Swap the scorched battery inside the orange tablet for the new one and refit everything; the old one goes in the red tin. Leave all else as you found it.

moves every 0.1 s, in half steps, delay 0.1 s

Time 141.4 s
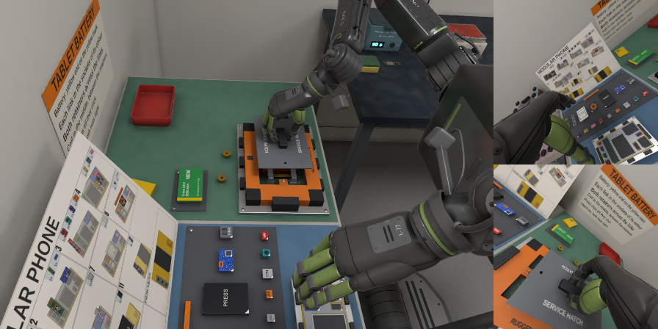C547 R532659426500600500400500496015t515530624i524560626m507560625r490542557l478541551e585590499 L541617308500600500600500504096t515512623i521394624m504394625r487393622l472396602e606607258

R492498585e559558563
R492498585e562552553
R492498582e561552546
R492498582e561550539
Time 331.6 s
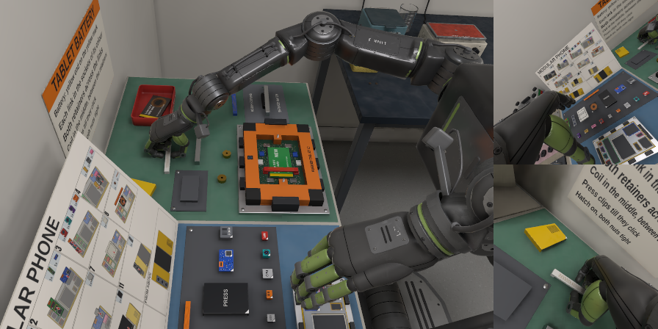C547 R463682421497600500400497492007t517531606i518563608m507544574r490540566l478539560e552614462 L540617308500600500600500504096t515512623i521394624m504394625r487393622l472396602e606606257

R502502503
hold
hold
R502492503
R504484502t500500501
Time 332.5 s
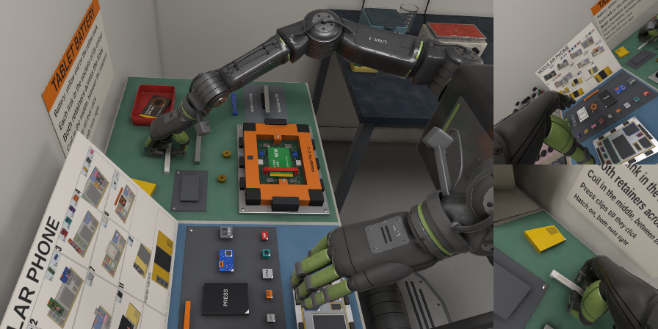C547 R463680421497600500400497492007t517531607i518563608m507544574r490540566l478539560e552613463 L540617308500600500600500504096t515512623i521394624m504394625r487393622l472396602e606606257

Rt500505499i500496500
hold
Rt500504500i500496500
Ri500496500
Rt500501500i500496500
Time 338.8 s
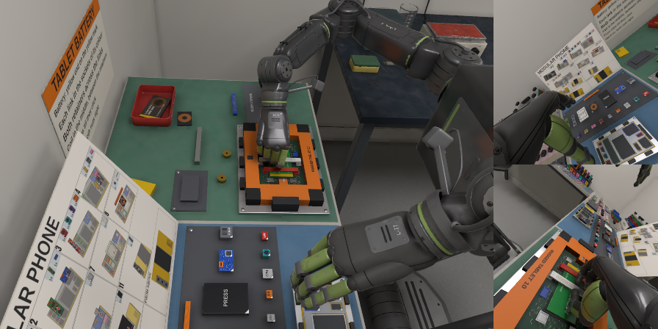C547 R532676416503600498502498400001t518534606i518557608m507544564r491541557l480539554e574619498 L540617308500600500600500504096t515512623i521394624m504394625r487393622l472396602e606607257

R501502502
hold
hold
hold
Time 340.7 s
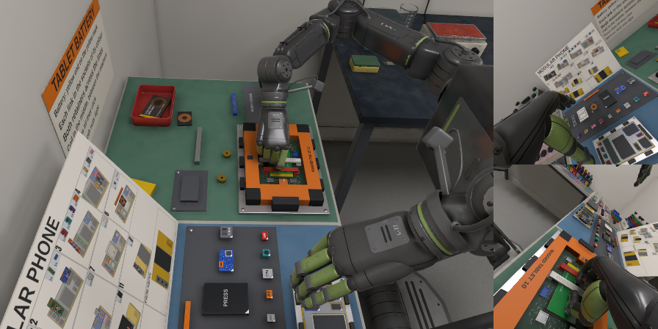C547 R531675416503600498502498400007t518531606i518563608m507543567r491540560l479539555e574619498 L540617308500600500600500504096t515512623i521394624m504394625r487393622l472396602e606607257

R503492500m499501505l500500502
Rm499501504r499500502
Rr499500502l500500502
hold
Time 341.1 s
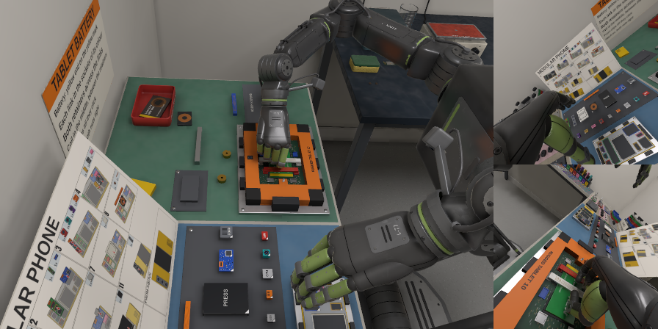C547 R532674416503600498502498400007t518531606i518563608m506544573r490540564l479539558e574619499 L540617308500600500600500504096t515512623i521394624m504394625r487393622l472396602e606607257

Rr500501502l500500501
Rt500505500i500495500l500500501
R504498502501498502500r500500501
R506498501i500495500
R506498501501500504500i501495500
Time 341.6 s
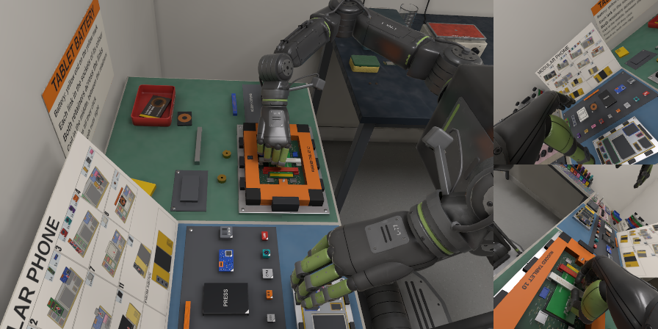C547 R532674416502600499503499400000t518536606i518559608m506544574r490540566l479539560e574619499 L540617308500600500600500504096t515512623i521394624m504394625r487393622l472396602e606607257

R506498501501500504500i501495500
R507496502502498503500t500496500i501495500
R504500502i500495499
R503506500t500501499i500498499r500500499
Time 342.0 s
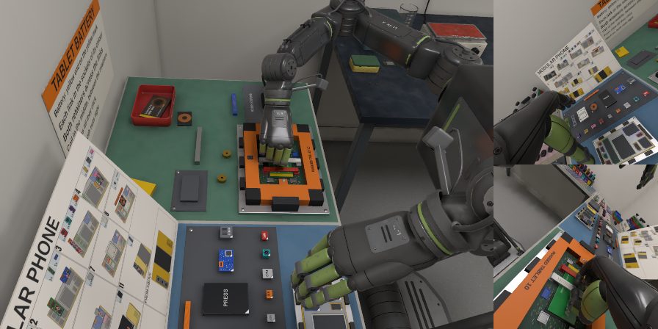C547 R533674416500600500503500400000t518534606i519553608m506544574r490540566l479539560e575618499 L540617308500600500600500504096t515512623i521394624m504394625r487393622l472396602e606607257

R503512500t500504500i500497500
R501516502i500498500
R501518502t500504501
R502526503
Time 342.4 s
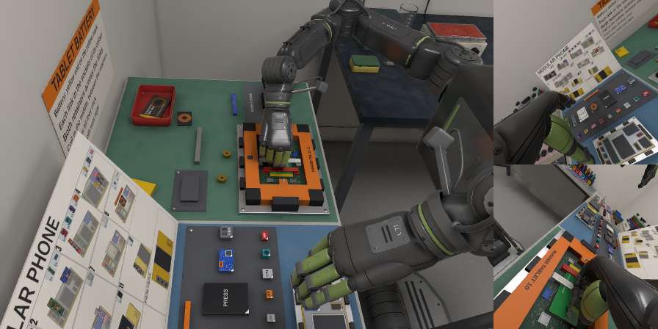C547 R533676416500600500503500400000t518537605i519551607m506544574r490540566l479539560e575619499 L541617308500600500600500504096t515512623i521394624m504394625r487393622l472396602e606607257

R502530506t500503501
R502534506
R501536504e496506498
hold
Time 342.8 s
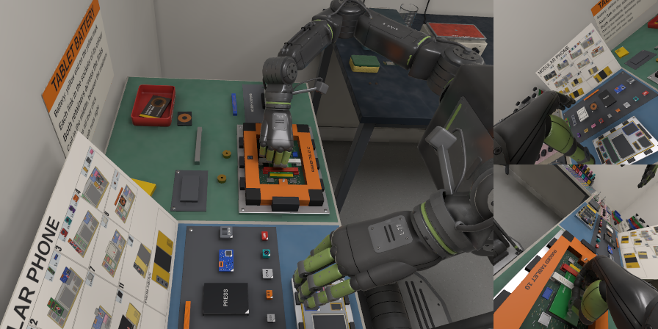C547 R533676416499600499503499400000t517538605i519552606m506544574r490540566l479539560e575619499 L541617308500600500600500504096t515512623i521394624m504394625r487393622l472396602e606606257

R501528504
R502518506
R502504503t500498501i499502502
R502490503t500501500i500499500m500500499l500501499
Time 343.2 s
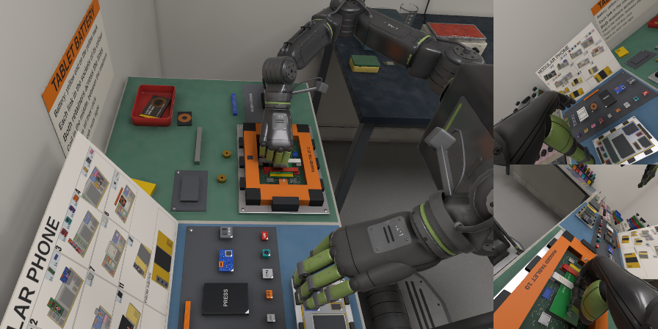C547 R533676416500600500503500400000t517538606i519552607m506544574r490540566l479539560e575619499 L541617308500600500600500504096t515512623i521394624m504394625r487393622l472396602e606606257

R502484503t501504498i501496498m500500497r500500497l501500497
R501484502t501506498i501495498l501501497
R503492500m500500497r500500497
Ri501496498m500500497r500500497l501501498
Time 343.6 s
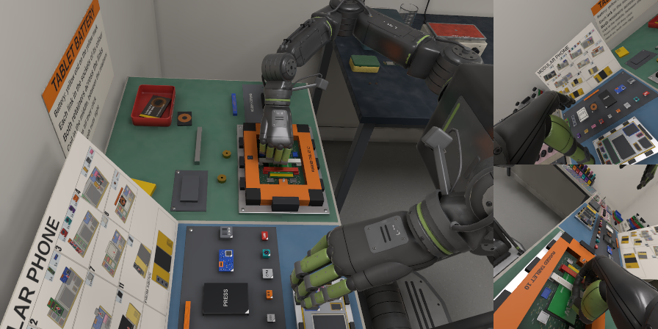C547 R533674416500600500503500400000t518540605i520550606m506544571r490540563l479540557e575618499 L540617308500600500600500504096t515512623i521394624m504394625r487393622l472396602e606606257

Rt501505498i501495498m500500497l500500498
R501488502t500504498i500497498
R501470502t500499500i499503500m500500502r500500501l501500501
R497452510500506500500t500493502i498510501m500500505r500501504l500500502
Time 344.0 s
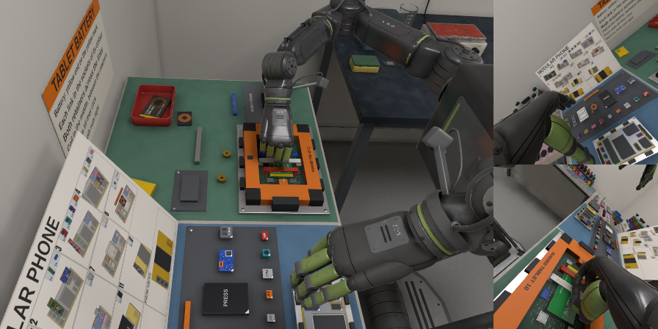C547 R533671416500600500503500400000t517540605i520551607m506544568r490540561l479540555e575617499 L540617308500600500600500504096t515512623i521394624m504394625r487393622l472396602e606606257

R491444527500518500500t500492501i498512501m500500502r500500504e519476515
R479452552498532501500m500500502r500501503l500500502e538478529
R469476574498548501500m500500502r500500502l500500502e552488538
R463494587500558500500i500501500
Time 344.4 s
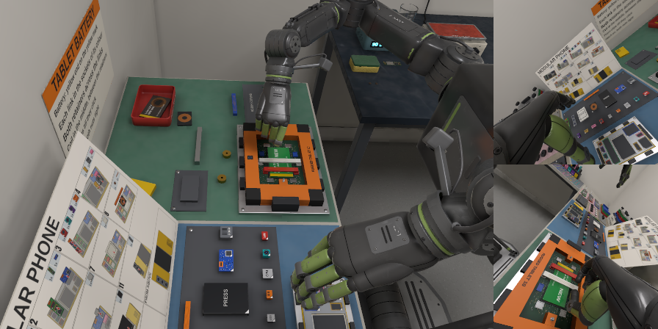C547 R528662427500600500479500402006t517532606i518563608m506544572r490541565l479540558e583613505 L540617308500600500600500504096t515512623i521394624m504394625r487393622l472396602e606607257

R461498591498560501500m500500502l500500502
R459500590498560501500
R460500589500560500500
R460498589501560502500
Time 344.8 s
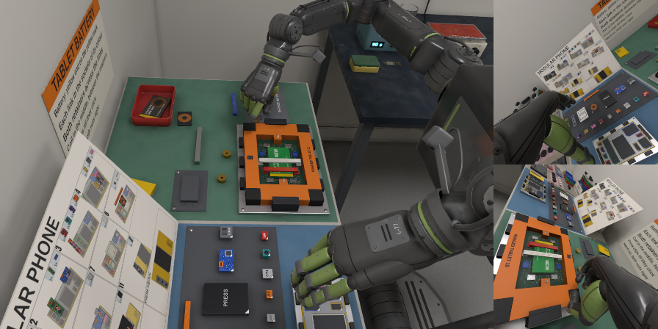C547 R519662447499600499438499422007t517532606i518563608m506543574r490540566l479540560e593614511 L540617308500600500600500504096t515512623i521394624m504394625r487393622l472396602e605607257

R460498589501560502500l500499500e532498515
R462498588500558500500e523494510
R462498588498558501500
R463502587501560502500
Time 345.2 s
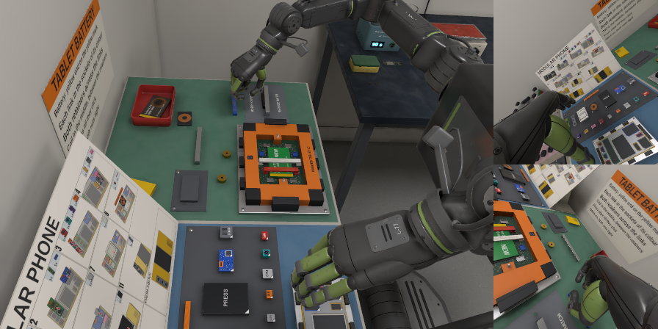C547 R510662466498600499410498457007t517532606i518563608m506543574r490540566l478539560e599614514 L540617308500600500600500504096t515512623i521394624m504394625r487393622l472396602e606606257

R462504585501564502500
R468522570500552500500
R483548541500526500500
R493558518501508502500
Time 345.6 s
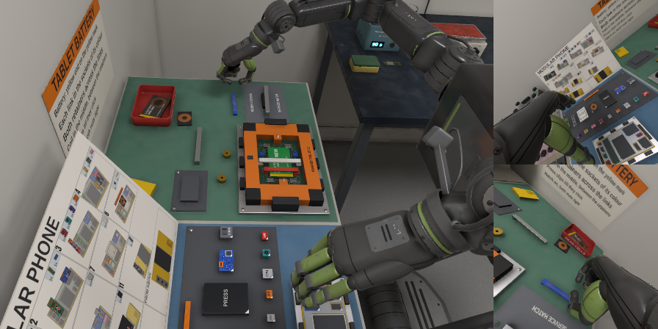C547 R503668481498600499400498491007t517532606i518563608m506543574r490540566l478539560e599615514 L540617308500600500600500504096t515512623i521394624m504394625r487393622l472396602e606606257

R499548506
R502528499
hold
R503500498
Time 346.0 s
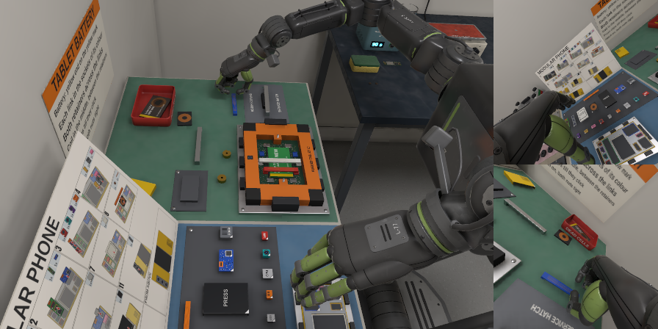C547 R502675482497600499400497492007t517532606i518563608m506543574r490540566l478539560e598617514 L540617308500600500600500504096t515512623i521394624m504394625r487393622l472396602e606606257

hold
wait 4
R503506500
R506516501
R506518501
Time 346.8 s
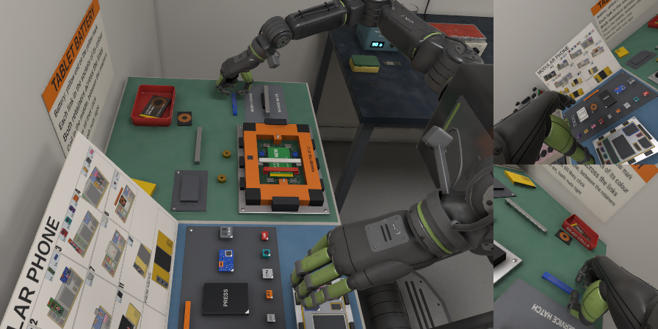C547 R503677482497600500400497492007t517532606i518563608m506543574r490540566l478539560e598618514 L540617308500600500600500504096t515512623i521394624m504394625r487393622l472396602e606606257

R503514500500502500500
R503510500
R502506499
hold
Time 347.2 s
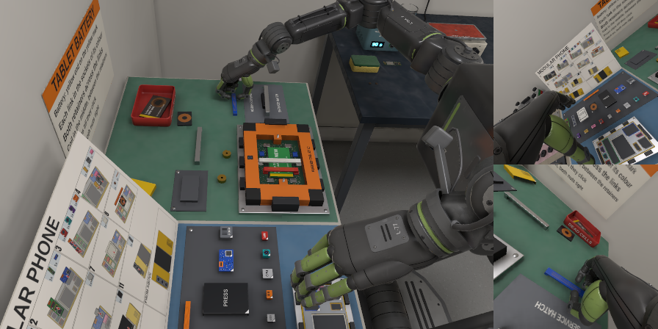C547 R503680482497600500400497493007t517532606i518563608m506543574r490540566l478539560e598618514 L540617308500600500600500504096t515512623i521394624m504394625r487393622l472396602e606606257

hold
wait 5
Rt500505500i500495500
hold
Ri500495500
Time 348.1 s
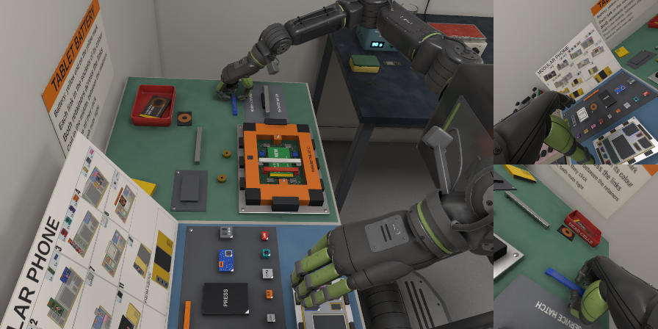C547 R503680482497600500400497493002t517535606i518560608m506543574r490540566l478539560e598618514 L540617308500600500600500504096t515512623i521394624m504394625r487393622l472396602e606606257

Ri501495500
Rt500497499i500499499
Rt501500498i501497498m500500499r500500499l501501499
Rt501503497i501496497m500500497r500500497l501500497
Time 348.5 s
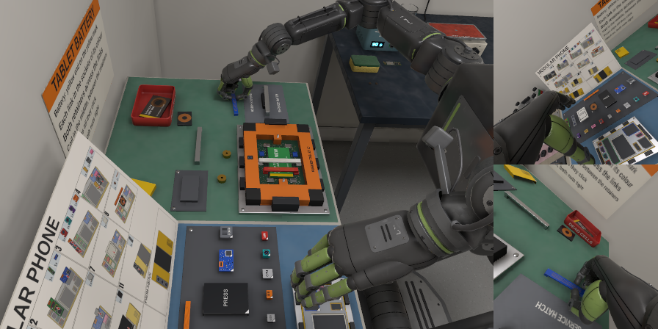C547 R503680482497600500400497493001t518534606i519557607m506543574r490540566l479539559e598618514 L540617308500600500600500504096t515512623i521394624m504394625r487393622l472396602e606606257

Rt501505498i501495498l501501497
Rt500505498m500500497r500500497
Ri501494498m500500497r500500497l501500498
Rm500500497l500500498
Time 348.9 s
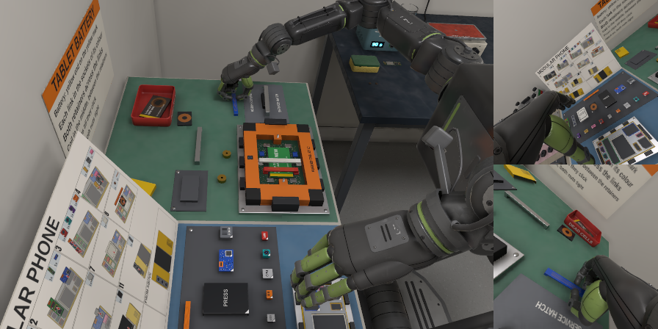C547 R503680482497600500400497493001t518534606i519557608m506543570r490540562l479540556e598618514 L540617308500600500600500504096t515512623i521394624m504394625r487393622l472396602e606606257

Rt500506498m500500497r500500497l500500498
hold
Rm500500497r500500497l500501498
hold
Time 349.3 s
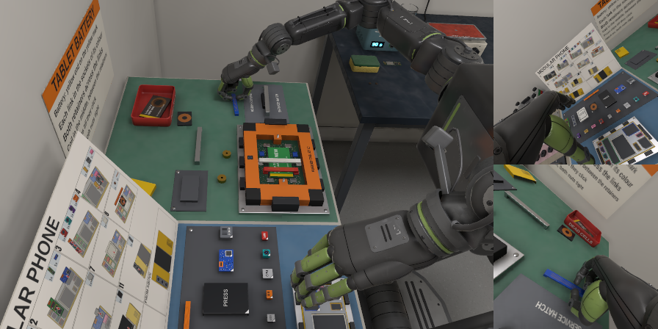C547 R503680482497600500400497493001t518534606i519557608m506544567r491540559l479540554e598618514 L540617308500600500600500504096t515512623i521394624m504394625r487393622l472396602e606606257

Rm500500497r500501498l500501498
hold
Rm500501498l501499500
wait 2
Rl501499501
hold
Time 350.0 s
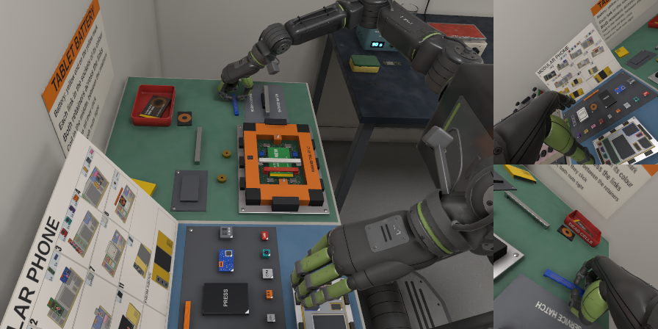C547 R503680482497600500400497493001t518534606i519557608m506545563r491541557l480539553e598618514 L540617308500600500600500504096t515512623i521394624m504394625r487393622l472396602e606606257

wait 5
R502476499e502486499
R502452499
R502426496
R509418488500494500500
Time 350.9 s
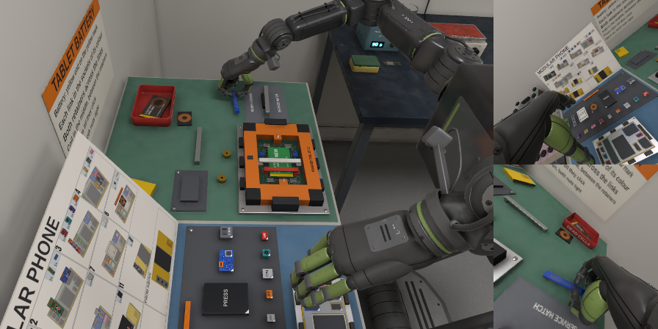C547 R503674482497600500400497493001t518534607i519557608m506545563r491541557l480539553e599616514 L540617308500600500600500504096t515512623i521394624m504394625r487393622l472396602e606606257

R520434457500468500500
R531464426499442498500
R539484409500432497500
R541494403499428498500
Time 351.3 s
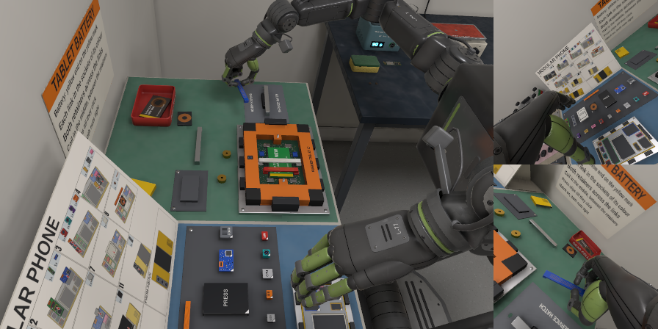C547 R508662471498600499407498464001t518534607i519557608m506545563r491541557l480539553e599614514 L540617308500600500600500504096t515512623i521394624m504394625r487393622l472396602e606606257

R541498403499428498500
R541498403499428498500e464494483
R541498403499428498500e458492479
R541498403499426498500e447494470
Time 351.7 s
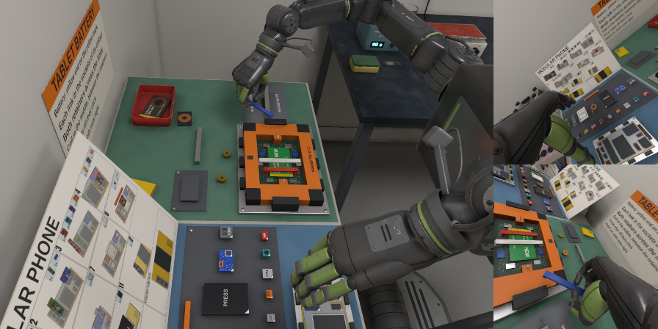C547 R517662449500600499439499421001t518534607i519557608m506545563r491541557l480539553e592613510 L540617308500600500600500504096t515512623i521394624m504394625r487393622l472396602e606606257

R541500403498428497500
R539504407498432497500
R534524426499444498500
R525544448500460500500
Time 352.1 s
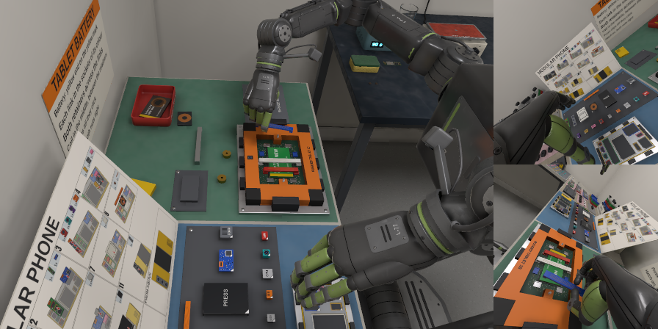C547 R525663428503600499488499401001t518534607i519557608m506545563r491541557l480539553e579615502 L540617308500600500600500504096t515512623i521394624m504394625r487393622l472396602e606606257

R513548475500480500500
R505540494
R501522502
R501506502498500501500
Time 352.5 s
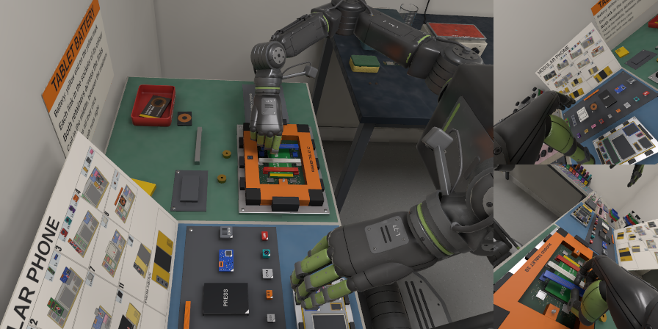C547 R528673423503600499501499400001t518534607i519557608m506545563r491541557l480539553e576619500 L540617308500600500600500504096t515512623i521394624m504394625r487393622l472396602e606606257

hold
hold
hold
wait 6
R502502503500504500500
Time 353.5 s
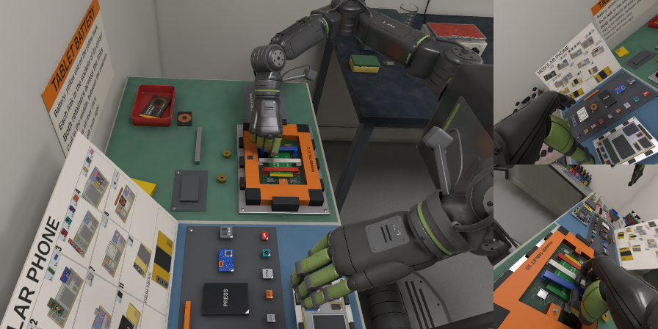C547 R527673423503600499502499400001t518534607i519557608m506545563r491541557l480539553e576619500 L540617308500600500600500504096t515512623i521394624m504394625r487393622l472396602e606606257

R502506503500508500500e506494505
R501506502500510500500
R501504502500508500500
R503506500500506500500
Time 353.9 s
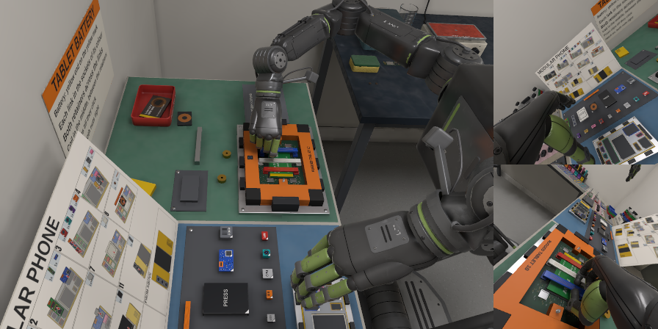C547 R527674424503600498495499400001t518534607i519557608m506545563r491541557l480539553e577618501 L540617308500600500600500504096t515512623i521394624m504394625r487393622l472396602e606606257

R503506500
R501504502
R501504502
hold
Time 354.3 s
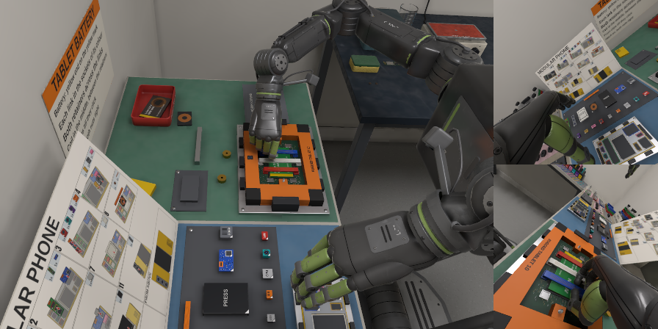C547 R528676424503600498494499400001t518534607i519557608m506545563r491541557l480539553e577619501 L540617308500600500600500504096t515512623i521394624m504394625r487393622l472396602e606606257

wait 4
Rt500503499i500497499l500500501
Rt500499500i500499500l500500501
Rt500498500i500502500l501500500
Rt500495501i500505500l500500499
Rt500496500
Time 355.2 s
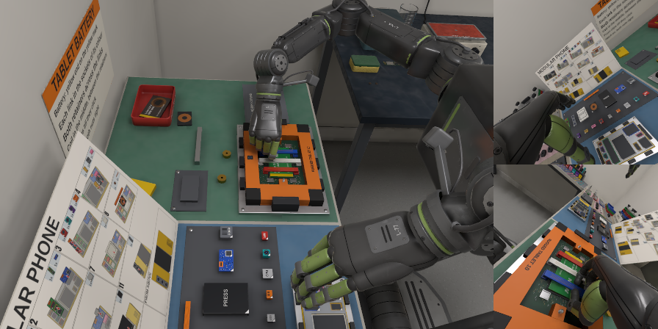C547 R528676424503600499494499400004t517532607i519558608m506545563r491541557l479539553e577619501 L540617308500600500600500504096t515512623i521394624m504394625r487393622l472396602e606606257

Rt500499500i499505500m500500501l500500501
Rr500500501l501500501
Ri500503500
hold
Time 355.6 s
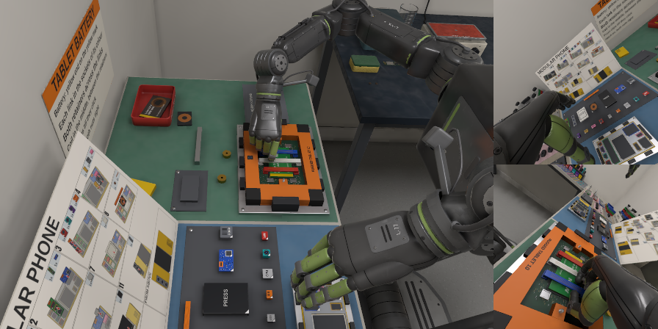C547 R528676424503600498494499400007t517531607i519563608m506545564r491541558l479539554e577619501 L540617308500600500600500504096t515512623i521394624m504394625r487393622l472396602e606606257

R503496500
R503494500i500501501
R500490500m500500501
R500490500i499499500m500499505r500499504l500500503
R503490500m500500506
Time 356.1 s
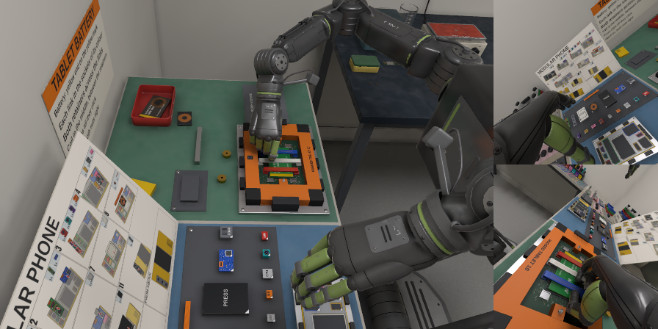C547 R527675424503600498494499400008t517531607i519564609m506544565r491541558l479539554e577618501 L540617308500600500600500504096t515512623i521394624m504394625r487393622l472396602e606606257

Rm500500506
Rm500500505r499500502l500500502
R501498502m500500502r499500502
Rm500500502l500500502
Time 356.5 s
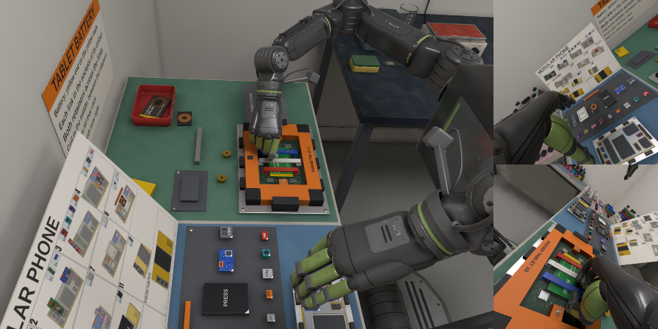C547 R528674424503600498494499400007t517531607i518563608m506544572r490540563l479539557e577618501 L540617308500600500600500504096t515512623i521394624m504394625r487393622l472396602e606606257

Rm500500502r500500502
R506498501500498500500t500504500i500495500r500500502l500500501
R513498500501494502500r500500502l500500501
R516498501502492503500t500504500i501494500
R516498501502492503500i501494500
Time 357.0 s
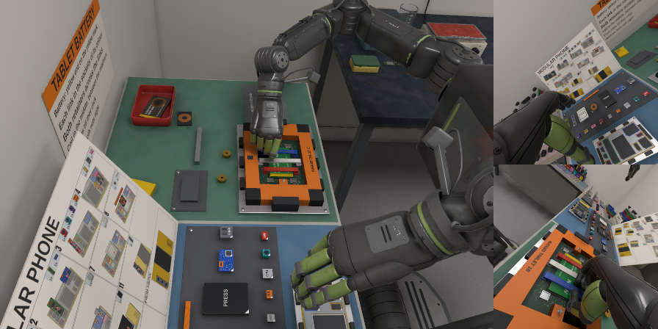C547 R529674424502600499497499400002t517535607i518559608m506544574r490540566l479539559e578618502 L540617308500600500600500504096t515512623i521394624m504394625r487393622l472396602e606606257

R517498502500492503500i501494500
R518498501500492503500t500497499i501494499
R514500502501494502500t500500499i500498499
R507504499t500503498i500496497m500500498r500501498l500501498
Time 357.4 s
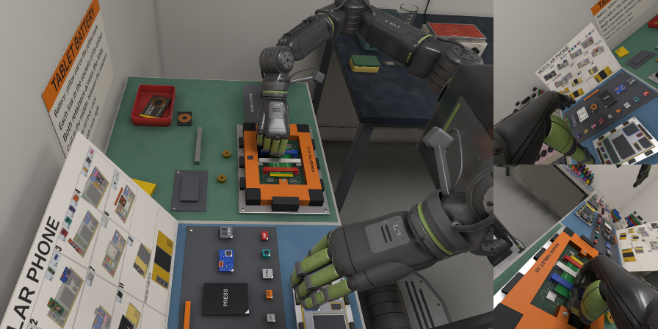C547 R532674424500600500503500400000t517535606i519552608m506544574r490540566l479539560e579618503 L540617308500600500600500504096t515512623i521394624m504394625r487393622l472396602e606606257

R503512500t500504500i500499500m500500501r500501500l501500500
R501518502t500504501m500500501r500500501
R501518502t500504501l500500501
R502524503
